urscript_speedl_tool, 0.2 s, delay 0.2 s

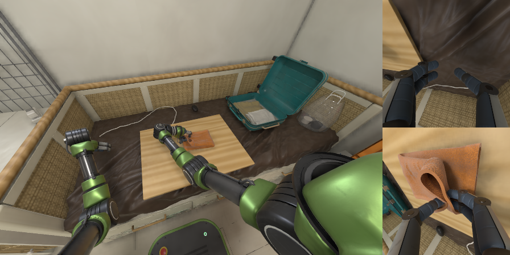R -22 717 586, 48 83 28, -83 53 -15, 2, tips 0 -9 143, 12 10 144, -12 10 144. L -524 653 441, 18 90 40, -97 22 -8, 30, tips 0 24 145, 12 -23 146, -12 -23 146. Base. Head -18 46. Camera 793, 0 72 69, 100 0 0

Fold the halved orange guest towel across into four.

speedl(in_tool([0.000, 0.028, -0.008, 0.02, 0.01, -0.01]), a=5) # right
rq_move(255) # right
set_thumb([0.000, 0.000, 0.000]) # right
set_index([0.000, 0.000, 0.000]) # right
set_middle([0.000, 0.000, 0.000]) # right
speedl(in_tool([0.001, 0.002, 0.000, 0.00, 0.00, 0.00]), a=5) # left
rq_move(194) # left
set_thumb([0.000, 0.000, 0.000]) # left
set_index([0.000, 0.000, 0.000]) # left
set_middle([0.000, 0.000, 0.000]) # left
set_base([0.000, 0.000, 0.00])
set_head([0.00, 0.00])
